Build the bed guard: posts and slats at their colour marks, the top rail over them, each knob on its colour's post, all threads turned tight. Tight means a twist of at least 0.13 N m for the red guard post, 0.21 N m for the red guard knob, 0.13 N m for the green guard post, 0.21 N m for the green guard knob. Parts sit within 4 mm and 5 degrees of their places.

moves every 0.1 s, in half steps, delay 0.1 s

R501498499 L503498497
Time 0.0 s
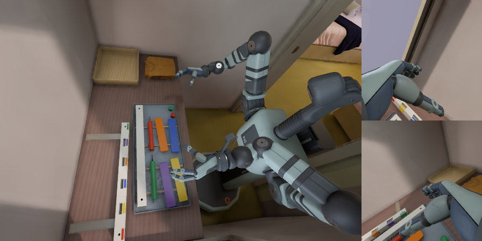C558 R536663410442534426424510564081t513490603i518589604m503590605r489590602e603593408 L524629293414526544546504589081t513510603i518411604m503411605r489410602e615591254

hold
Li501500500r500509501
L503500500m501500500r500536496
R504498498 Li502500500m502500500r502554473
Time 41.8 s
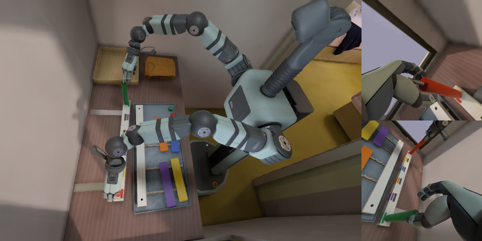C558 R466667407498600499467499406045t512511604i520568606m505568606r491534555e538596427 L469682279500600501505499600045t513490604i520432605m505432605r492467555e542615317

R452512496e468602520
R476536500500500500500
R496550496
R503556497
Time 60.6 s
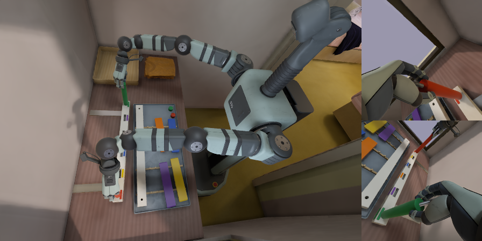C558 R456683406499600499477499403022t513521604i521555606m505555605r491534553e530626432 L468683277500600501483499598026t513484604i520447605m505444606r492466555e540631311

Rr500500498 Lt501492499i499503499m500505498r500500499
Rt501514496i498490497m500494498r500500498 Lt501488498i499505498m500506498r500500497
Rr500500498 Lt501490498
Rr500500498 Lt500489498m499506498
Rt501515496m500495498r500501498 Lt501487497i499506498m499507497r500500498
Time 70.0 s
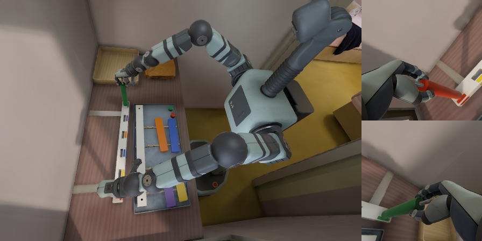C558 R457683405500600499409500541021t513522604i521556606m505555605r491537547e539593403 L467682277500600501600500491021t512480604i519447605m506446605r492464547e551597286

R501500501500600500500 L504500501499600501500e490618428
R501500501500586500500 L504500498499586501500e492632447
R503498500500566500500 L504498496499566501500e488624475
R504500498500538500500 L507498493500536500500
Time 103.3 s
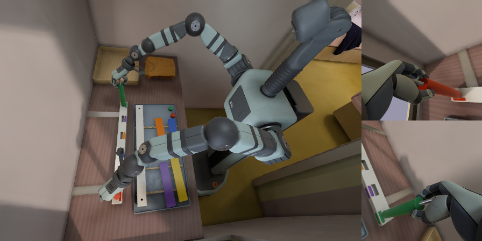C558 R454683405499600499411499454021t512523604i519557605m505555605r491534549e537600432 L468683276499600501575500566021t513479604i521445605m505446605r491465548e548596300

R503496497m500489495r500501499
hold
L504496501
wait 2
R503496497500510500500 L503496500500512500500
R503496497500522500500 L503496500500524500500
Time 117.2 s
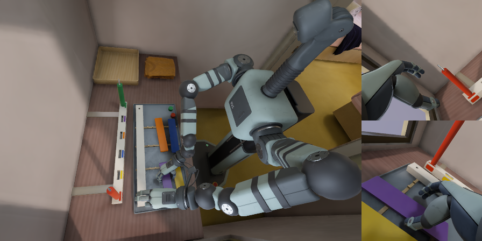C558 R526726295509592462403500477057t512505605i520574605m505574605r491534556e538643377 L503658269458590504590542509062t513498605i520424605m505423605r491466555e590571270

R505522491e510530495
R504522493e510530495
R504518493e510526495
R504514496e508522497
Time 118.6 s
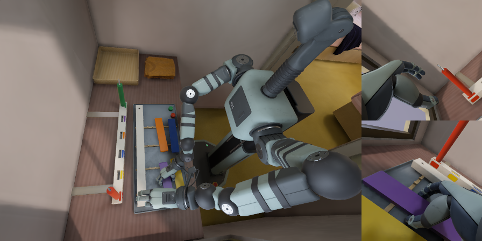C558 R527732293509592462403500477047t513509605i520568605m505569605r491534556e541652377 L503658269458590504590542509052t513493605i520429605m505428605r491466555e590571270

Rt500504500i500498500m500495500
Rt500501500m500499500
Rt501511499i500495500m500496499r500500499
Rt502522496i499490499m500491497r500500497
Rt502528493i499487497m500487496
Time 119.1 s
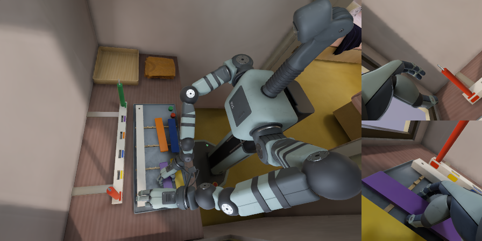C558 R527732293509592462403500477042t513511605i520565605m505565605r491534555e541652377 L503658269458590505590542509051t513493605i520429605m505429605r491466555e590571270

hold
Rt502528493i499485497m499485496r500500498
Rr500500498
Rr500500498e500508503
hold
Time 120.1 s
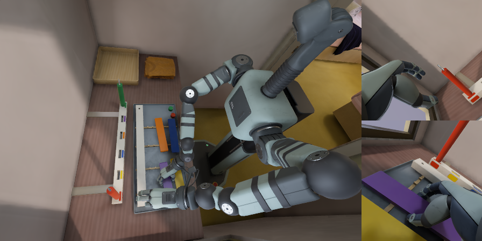C558 R527732293509592462403500477040t513512605i520564605m506564605r491534549e541653378 L503658269458590505590542509051t513493605i520429605m505429605r491466555e590571270

R503472503
R502448504 L505504513
R502426504r500501499 L510516531503500497500
R496414519505496507500 L515530552505500494500
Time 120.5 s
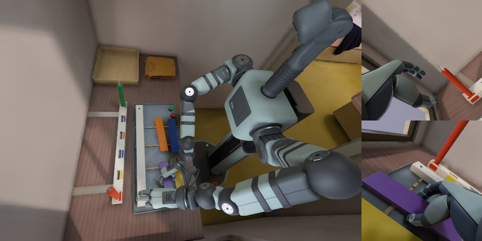C558 R527727293509592462403500477040t513512605i520564605m506564605r491535548e539650379 L503658269458590505590542509051t513493605i520429605m505429605r491466555e590571270

R489412544512486517500e473446532 L518538566508500491500
R481424570519478526500 L521546577510500490500
R478440586524474533500 L525552588510500490500
R475450592525472537500e478424545 L526556592511502488500
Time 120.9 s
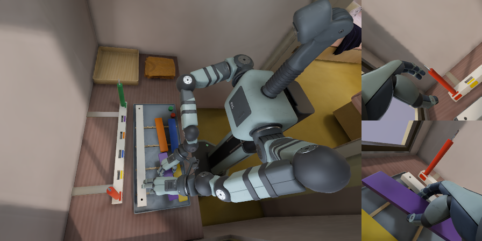C558 R525710301502595469406492468040t513512605i520564605m506564605r491536547e534639385 L507666282463592509593536511051t513493605i520429605m505429605r491466555e584571274

R475452594525470537500 L528558594511502488500
R477454596527470536500 L528556591511500488500
R477458599527470536500 L528556594511500488500
R477462599527470539500 L526558595511502488500
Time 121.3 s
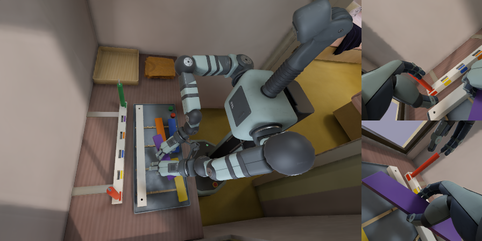C558 R518700320480597485419475446040t513512605i520564605m506564605r491536547e530623396 L513678301471594517595527513051t513493605i520429605m505429605r491466555e572574283

R477466599527470539500 L526558595511502488500
R477472593524472536500 L525554588511502488500
R479480584522474532500 L523548578510500490500
R483484577521474530500 L521542571508500491500
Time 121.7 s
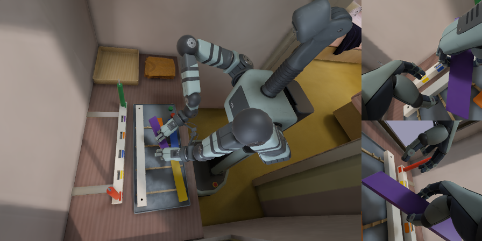C558 R512693341456590496441468426040t513512605i520564605m506564605r491536547e531610411 L518691320480595525598517514051t513493605i520429605m505429605r491466555e559581300

R486488568519476526500 L519538564507500493500
R485488563517480526500 L519538559507500493500e476536546
R485490557515480525500 L518536555507500493500e474540517
R483492563517478526500 L516538556507500493500e470546503
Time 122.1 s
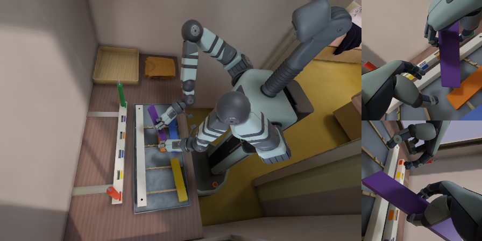C558 R508691357439579501460470413040t513512605i520564605m506564605r491536547e534602423 L523700335486594529598511514051t513493605i520429605m505429605r491466555e554588316

R480494572518476530500e501528555 L518542563508502491500e467556497
R478496580521474533500e505534565 L521546569508502491500e470562503
R475498592524472539500e514534576 L525552567507500493500e465578503
R474502599526470540500e523526578 L529558560505500494500e466592496
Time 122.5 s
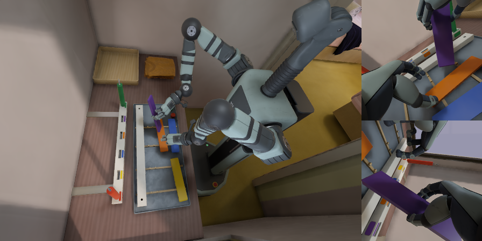C558 R503690372425566500481477405040t513512605i520564605m506564605r491536547e535606435 L526708348492593535599504514051t513493605i520429605m505429605r491466555e547599316

R475504594526470540500 L530560550e472594498
R479502581523474535500 L528558537503500500500e479594502
R485500560518480525500 L525548526e489574506
R490500540512488517500 L519534515e494554500
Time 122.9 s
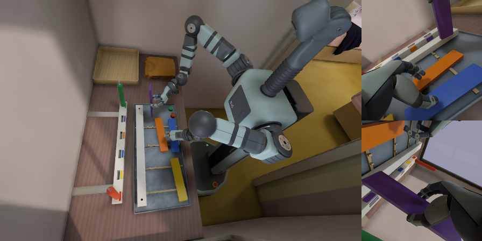C558 R497690390411546494503491400040t513512605i520564605m506564605r491536547e541611450 L531719358494593537599500514051t513493605i520429605m505429605r491466555e541618317

R496500519507494510500 L512518508e498530496
R500500506 L507506501500500500500e500512494
hold
hold
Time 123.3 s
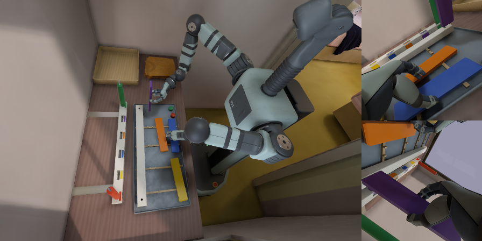C558 R495690397408537489511500401040t513512605i520564605m506564605r491536547e542611452 L534725361494592538599500515051t513493605i520429605m505429605r491466555e540626317

L501496499
hold
R504498496
R504498493
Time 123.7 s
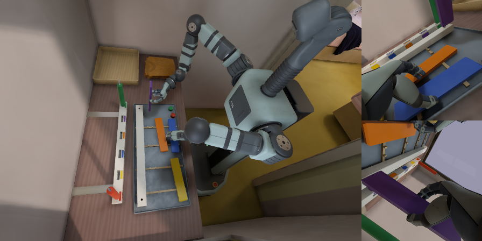C558 R495690397408537490511500401040t513512605i520564605m506564605r491536547e542611452 L534725361494592538599500514051t513493605i520429605m505429605r491466555e540626317

R503498494
hold
hold
L503508503
L502518504
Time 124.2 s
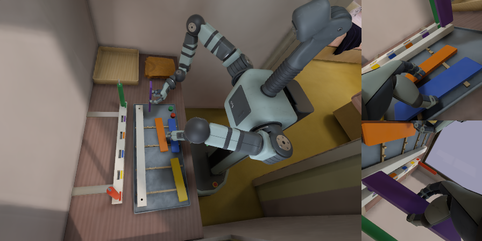C558 R495690397408537490511500401040t513512605i520564605m506564605r491536547e542611452 L534725361494592538599500514051t513493605i520429605m505429605r491466555e540626317

L502522507e501522501
L502522507e498526496
L502520507e497526492
L502514504e500520492
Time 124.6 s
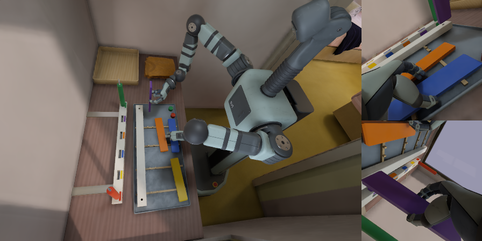C558 R495690397408537490511500401040t513512605i520564605m506564605r491536547e542611452 L534730363494592538599500514051t513493605i520429605m505429605r491466555e540630317

L503508503e500512494
hold
hold
hold
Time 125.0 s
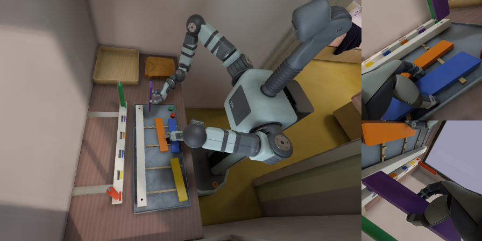C558 R495690397408537490511500401040t513512605i520564605m506564605r491536547e542611452 L534732364494592538599500515051t513493605i520429605m505429605r491466555e540633316

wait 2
L503498497
hold
L503498497
hold
Rt503528492
R500498497 Lt500499500i500502500m500502500
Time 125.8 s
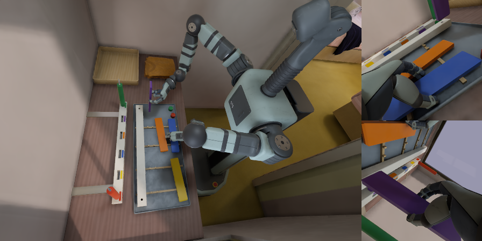C558 R495690397408537490511500401040t513512605i520564605m506564605r491536547e542611452 L534732363494592538599500515051t513493605i520429605m505429605r491466555e540633316

R488498492 Lt500496500i500505500m500505500
R474498484 Li500505500
R454496473500502500500 Lt500496500i500505500m500505500
R436494466 L501500499t500496500i500505500m500505500
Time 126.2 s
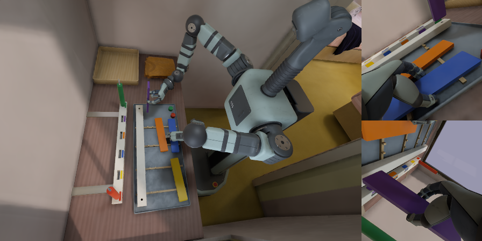C558 R491690395408537490511499401040t514512604i520564605m506564605r491536547e541611450 L534732363494592538599500515044t513490605i520433605m505433605r491466555e540633316

R423494459 Lt500501500i501500500m501505500
R418496456500502500500 Lt500494500i500502500m500502500
R416496455 L504500498t501483497i499506499m500505498r500500498
R419498458500502500500 L504498498t502472494i499512498m500510497
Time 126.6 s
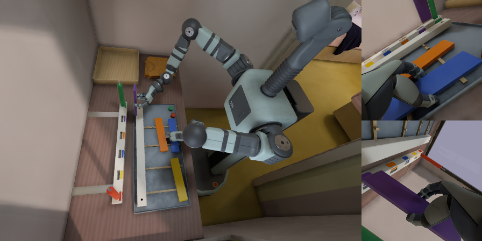C558 R474689386408537491510499400040t514512604i520564605m506564605r491536547e536610441 L534732363494592538599500515042t513490605i520435605m505435605r491466555e540633316

R429508464 L499484499t502472493i499513497m500512496r500500498
R442516474500502500500 L493464499t502472493i499515497m499515496r500500498
R460520485 L486442498r500500498
R476518494 L479424497499502501500r500500498
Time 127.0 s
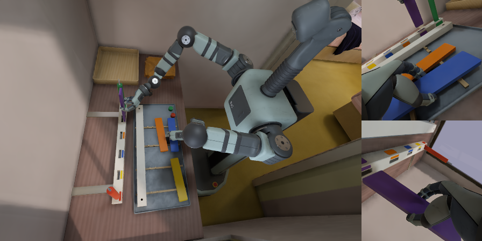C558 R459692380408537492508498400040t514512604i520564605m506564605r491536547e532615432 L532728363494592538599500514040t513487604i520435605m505435605r491466553e540631315

R491510497 L466414490490508507500m500514496r500500498
L455414483482516513500
L448426477474524522500r500500498
L449440472467530527500
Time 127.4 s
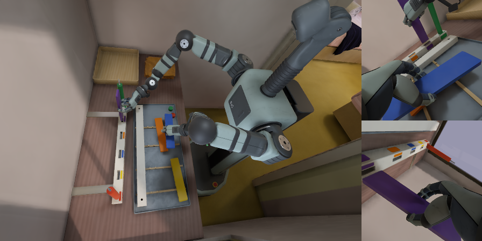C558 R457694379408537492508498400040t514512604i520564605m506564605r491536547e531619430 L524711360491595530600508506040t513488605i520436605m505436605r491466550e541615311

L449450469464532527500r500499498
L449454469463532528500
L449454469464532530500
Rt501528493 L451458471464534530500r500499498
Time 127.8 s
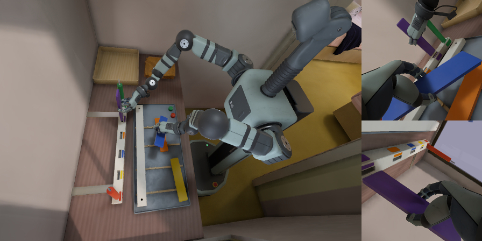C558 R457694379408537492508498400040t514512604i520564605m506564605r491536547e531619430 L512701354476597509594526479040t513488605i520436605m505436605r491465548e545602310

L452462469463534528500
L452468469464532527500
L452472469463532528500
L452476469463532528500
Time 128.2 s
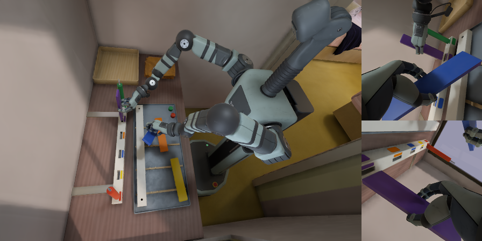C558 R457694379408537492508498400040t513512604i520564605m506564605r491536547e531619430 L501693347456590493579535450040t513488605i520436605m505436605r491464547e549594310

L452482469463532528500e504498520
L451486468464534527500e497510521
L451490468466534528500e488524508
L451494468464534530500e480534487
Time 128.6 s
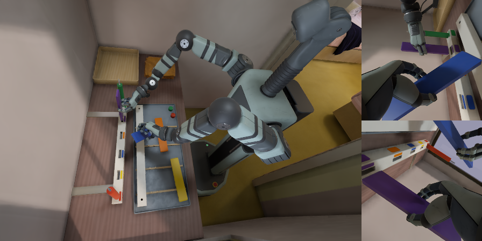C558 R457694380408537492508498400040t513512604i520564605m506564605r491536547e531619430 L489690340436575483557531424040t513488605i520436605m505436605r491464547e551592314

L452500466464532530500e475544480
L451502465463532528500e476548491
L452504466463534528500
L452504469464534527500
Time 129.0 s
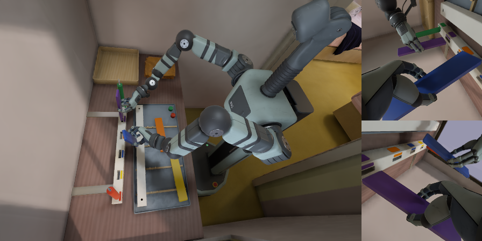C558 R457694379408537492508498400040t513512604i520564605m506564605r491536547e531619430 L477690333419556483532518407040t513488605i520436605m505436605r491464547e546600312

L449512472468530525500
L450522475475522521500
L460526482486512512500
L473522491
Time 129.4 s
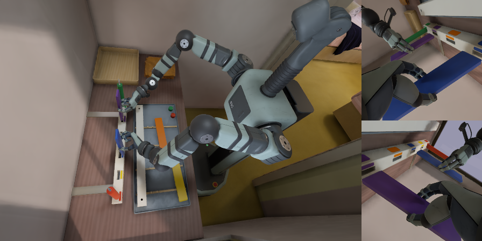C558 R457694379408537492508498400040t513512604i520564605m506564605r491536547e531619430 L466693328408538490511502401040t513488605i520436605m505436605r491464547e542612311

L490512496
L500502500500500500500
hold
hold
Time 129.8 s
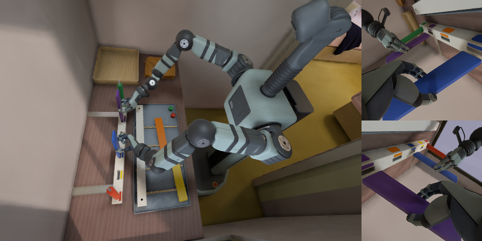C558 R457694379408537492508498400040t513512604i520564605m506564605r491536547e531619430 L463695328408538491510501401040t513488605i520436605m505436605r491464547e541617310

hold
R501504499 L501502499
R503508500501498499500 L501506499
R503508500 L503510500
R501508501 L503508500
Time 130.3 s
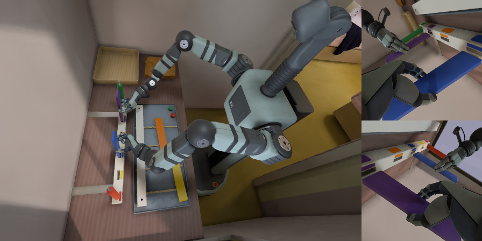C558 R457695379408538491509499400040t513512604i520564605m506564605r491536547e531619430 L463696328408538491510501401040t513488605i520436605m505436605r491464547e541617310

R501510499501498501500 L503508500
R501510499 L503508500
R503508500 L503508500
R503508500 L503508500
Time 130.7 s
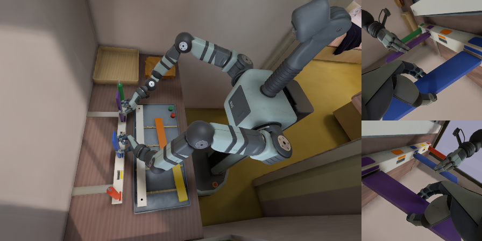C558 R457698380408538491510499401040t513512604i520564605m506564605r491536547e530621430 L463698328408538491510501401040t513488605i520436605m505436605r491464547e540619310

R504508498 L503508500
R504508498 L503508500
R504508498 L504508498
R503508500 L504510498
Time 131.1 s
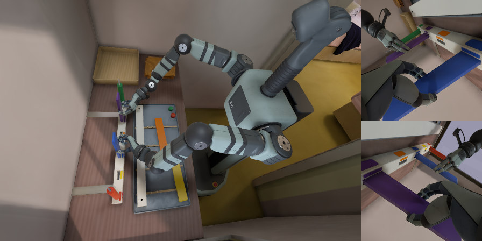C558 R457700380408538490510499401040t513512604i520564605m506564605r491536547e530623430 L463700328408538491510501401040t513488605i520436605m505436605r491464547e540621310

R501508499 L501510499
R503508500 L501508499
R504510498 L503508500
R503510500 L503508500
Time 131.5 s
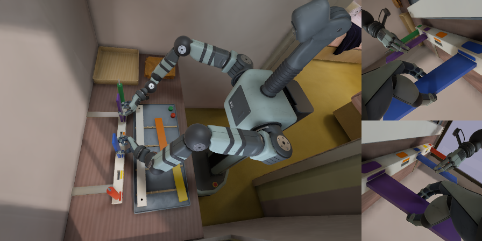C558 R457702379408538490510499401040t513512604i520564605m506564605r491536547e530626429 L463703328408538491510501401040t513488605i520436605m505436605r491464547e540623309

R503508500 L503508500
R503506500 L504508498
hold
R503500497
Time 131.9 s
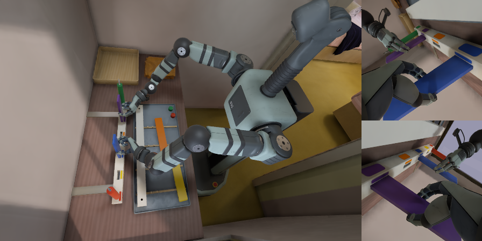C558 R457704380408538490510499401040t513512604i520564605m506564605r491536547e530628429 L463705328408538491510501401040t513488605i520436605m505436605r491464547e540625309

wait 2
R503498500t500521496i499489498m500490498 Lt501478495i499510498m499510497
Rt500507499i500496499m500496499 Lt500493499i500504499m500504499
Rt500499500i500501500m500501500 Lt500501500i500499500m501500500
Lm500499500
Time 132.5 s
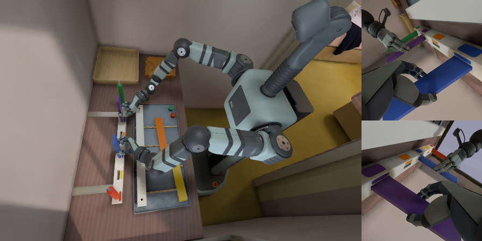C558 R457705379408538490510499401040t513512604i520565605m506565605r491536547e530628429 L463705328408538491510501401040t513488605i520436605m505435605r491464547e540626309

Ri500501500m500501500 Li500499500m500499500
Rt500500499i500501500m500501500 Lt501500500i500499500m500499500
Rt500498500i500503500m500503500 Lt500502500i500497500m500497500
Rt500494500i500506500m500507500r500499502 Lt500506500i500493500m500493500r500501502
Rt500492500i500508500m500508500r500498505 L503498500t500507500i500492500m500492500r500501504
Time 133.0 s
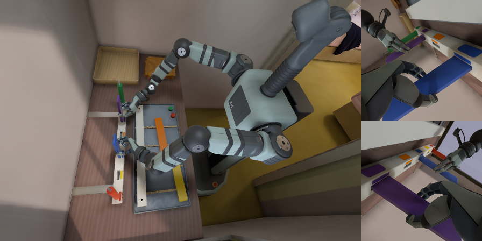C558 R457705379408538491510499401045t513509604i520567605m506567605r491536547e530628429 L463705328408538491510501401045t513490605i520433605m505433605r491464547e540626309

Rt500495500i500505500r500498507 Lt500504500i500495500r500500505
Rt500499500 Lm500498500r500501505
Rm499500500r500500504 Lr500501504
Lr500501503
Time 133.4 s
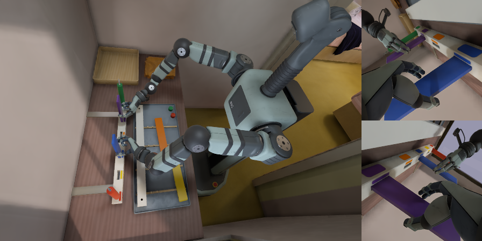C558 R457705379408538491510499401059t513503604i520574605m506575605r491534553e529628429 L463705328408538491510501401058t513496605i520426605m505425605r491465552e540626309

Lr500501502
R506498500
L504498498r500500501
R507498501 L508498500
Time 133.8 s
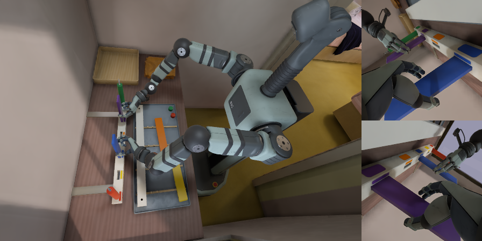C558 R457705379408538490510499401058t513504604i520574605m505574605r491534555e530628429 L463705328408538491510501401058t513496605i520426605m505426605r491466555e540626309

R521496501 L523496502
R541492503e505488518 L541494503
R567484505e507478522 L565486506
R584480507496504496500 L582480505504496498500e503472500
